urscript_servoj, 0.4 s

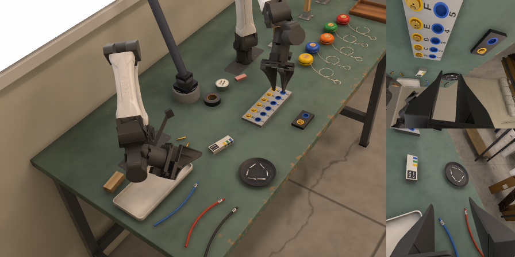R joints -46 -17 144 52 35 44, 274 -294 112, 60 56 -57, 77 -21 60, 66. L joints 29 -7 120 38 66 -49, 329 106 102, 19 -57 -80, 98 13 14, 31. Camera 903 -954 1081, -49 53 -69, 78 61 -9
servoj([-0.7993, -0.3024, 2.5176, 0.9034, 0.6050, 0.7749]) # right
rq_move(31) # right
servoj([0.5080, -0.1248, 2.0898, 0.6697, 1.1515, -0.8615]) # left
rq_move(151) # left

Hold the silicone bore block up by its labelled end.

servoj([-0.7031, -0.2967, 2.4659, 0.9265, 0.6638, 0.5925]) # right
servoj([0.5606, 0.1529, 1.7747, 0.8924, 1.0408, -1.0399]) # left
